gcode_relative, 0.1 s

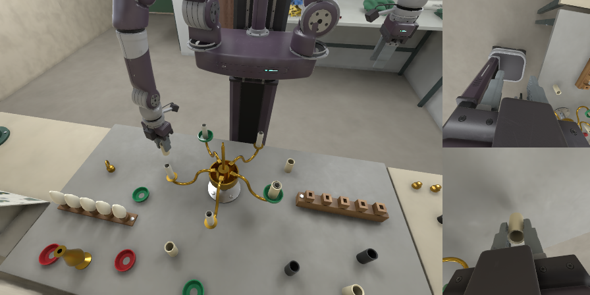R 374 -289 86, 0 0 -100, -31 -95 0, 26. L 73 411 330, 0 0 -100, 100 -5 0, 42. Base. Camera 825 47 670, -63 -15 -76, -21 98 -3

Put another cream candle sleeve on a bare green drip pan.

T1 G91 G1 X-3.6 Y16.3 Z21.0 A0.0 B-0.2 C2.8 S0.0
